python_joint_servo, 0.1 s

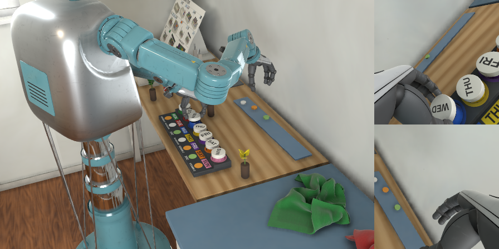R joints 28 72 -29 113 51 -64 40, 468 -401 243, 0 0 -100, 100 -9 0, 54, tips 15 12 125, 21 81 125, 4 81 125. L joints 41 -6 -82 82 7 -69 54, 363 -159 75, 0 0 -100, -85 53 0, 43, tips 14 -17 124, 21 -75 125, 3 -75 125. Torso joints 413. Base. Camera -688 -1311 983, 56 64 -52, 72 -69 -8
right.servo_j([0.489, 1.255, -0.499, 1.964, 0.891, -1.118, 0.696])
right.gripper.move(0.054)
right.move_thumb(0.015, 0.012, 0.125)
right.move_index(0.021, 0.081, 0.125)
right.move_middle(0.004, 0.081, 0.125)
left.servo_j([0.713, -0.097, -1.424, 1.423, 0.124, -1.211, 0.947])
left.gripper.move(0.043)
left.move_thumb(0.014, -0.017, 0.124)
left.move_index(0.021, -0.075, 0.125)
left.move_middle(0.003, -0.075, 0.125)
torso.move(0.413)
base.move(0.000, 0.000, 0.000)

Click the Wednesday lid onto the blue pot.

right.move_index(0.021, 0.082, 0.125)
left.servo_j([0.711, -0.096, -1.423, 1.423, 0.123, -1.209, 0.947])
left.gripper.move(0.029)
left.move_thumb(0.014, -0.031, 0.122)
left.move_index(0.021, -0.067, 0.124)
left.move_middle(0.004, -0.069, 0.124)
